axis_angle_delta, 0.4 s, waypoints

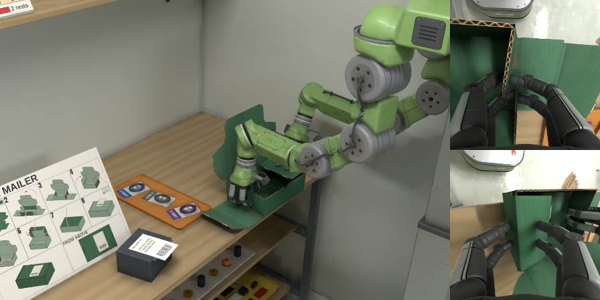R 486 -114 77, 2 46 -89, 4 89 46, 40, tips 19 -30 147, 18 26 146, -18 26 147, -18 -29 147. L 502 118 21, 0 7 -100, 1 100 7, 0, tips 19 -18 130, 18 -33 147, -18 -22 147, -18 -7 133. Base. Camera -438 1439 1091, 54 -70 -47, -78 -62 3

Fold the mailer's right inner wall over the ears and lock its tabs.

right position: 0.1 -0.5 -0.4; rotation: -0.99 0.17 0.00 1.0; gripper: 3.1; thumb: -0.1 0.4 -0.1; index: 0.0 -0.9 -0.1; middle: 0.0 -0.6 -0.1; ring: 0.0 0.5 -0.1
left position: -0.3 0.1 -0.9; rotation: 0.94 -0.04 0.34 1.7; thumb: 0.0 -1.2 -1.4; index: 0.0 1.5 0.0; middle: 0.0 1.7 -0.5; ring: 0.0 -1.1 -0.9
base: 0.0 0.0 0.0
